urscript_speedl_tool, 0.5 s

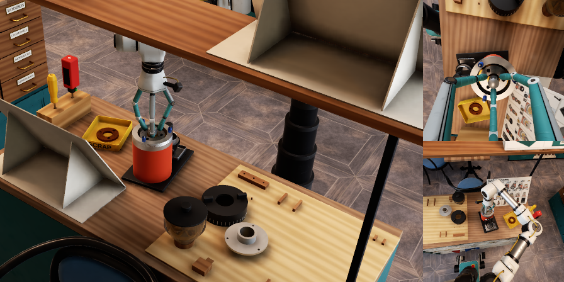R -115 980 1414, 0 100 0, -83 0 -55, 34, tips 0 -23 200, 20 12 200, -20 12 200. Base. Camera 1991, 4 58 81, 100 -6 0

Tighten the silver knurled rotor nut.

speedl(in_tool([-0.001, 0.001, 0.000, 0.00, 0.00, -0.80]), a=5)
rq_move(206)
set_thumb([0.000, 0.000, 0.000])
set_index([0.000, 0.000, 0.000])
set_middle([0.000, 0.000, 0.000])
set_base([0.000, 0.000, 0.000])
